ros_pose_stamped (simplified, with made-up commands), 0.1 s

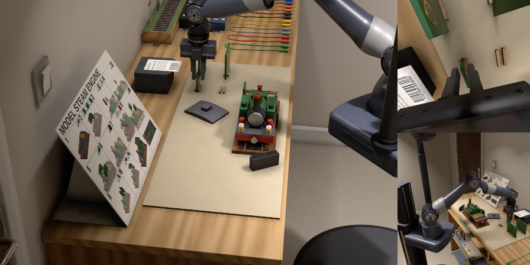R 551 381 901, 0 0 -100, -66 -75 0, 18. Base. Camera -1068 1406 1904, 71 -45 -54, -54 -84 0
pose: {position: {x: 0.5511, y: 0.3811, z: 0.9014}, orientation: {x: -0.935, y: 0.354, z: 0.000, w: 0.000}}
gripper: {position: 0.0185}
base: {forward: 0.0000, left: 0.0000, turn_left: 0.000}

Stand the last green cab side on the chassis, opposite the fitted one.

pose: {position: {x: 0.5514, y: 0.3813, z: 0.8933}, orientation: {x: -0.935, y: 0.354, z: 0.000, w: 0.000}}
base: {forward: -0.0001, left: 0.0000, turn_left: 0.000}
